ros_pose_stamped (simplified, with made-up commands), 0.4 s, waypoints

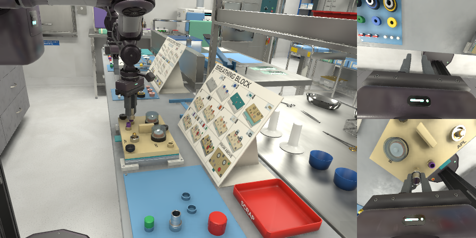R 395 62 951, 0 0 -100, -67 -75 0, 21. L 368 389 1021, 0 0 -100, 0 -100 0, 27. Base. Camera 297 -837 1321, 27 87 -40, 96 -28 6
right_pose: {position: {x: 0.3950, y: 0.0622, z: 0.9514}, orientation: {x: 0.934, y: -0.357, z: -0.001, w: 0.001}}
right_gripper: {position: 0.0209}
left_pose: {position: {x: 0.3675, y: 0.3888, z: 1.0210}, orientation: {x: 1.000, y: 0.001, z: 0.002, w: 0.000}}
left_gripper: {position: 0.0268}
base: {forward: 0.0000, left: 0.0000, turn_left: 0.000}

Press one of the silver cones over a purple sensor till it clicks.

right_pose: {position: {x: 0.3963, y: 0.0620, z: 0.9608}, orientation: {x: 1.000, y: 0.005, z: -0.001, w: 0.000}}
right_gripper: {position: 0.0000}
left_pose: {position: {x: 0.3680, y: 0.3888, z: 1.0208}, orientation: {x: 1.000, y: 0.001, z: 0.002, w: 0.000}}
